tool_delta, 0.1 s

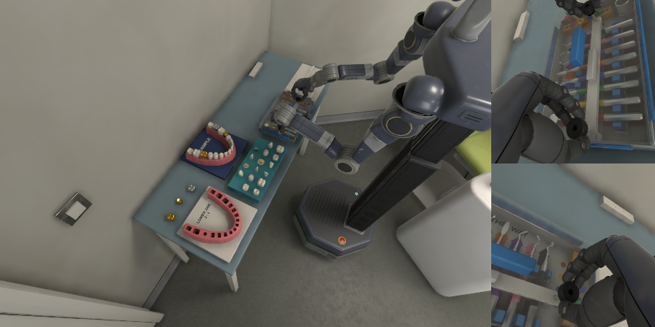R 276 949 1008, -1 100 0, -77 -1 64, 19, tips 13 29 124, 23 64 125, 6 64 125, -10 42 56, -22 42 51. L 171 951 811, 1 100 -1, 1 -1 -100, 18, tips 16 -29 125, 24 -63 125, 5 -62 124, -10 -42 56, -22 -42 51. Base. Camera 1025, 0 84 54, 100 0 0

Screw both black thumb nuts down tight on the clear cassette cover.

R502500502501500548485t504507499i500498500m500497499r500500500l500500500 L499500502500499548485t500481494i499508498m500507497r500501500l500500500 B500500500
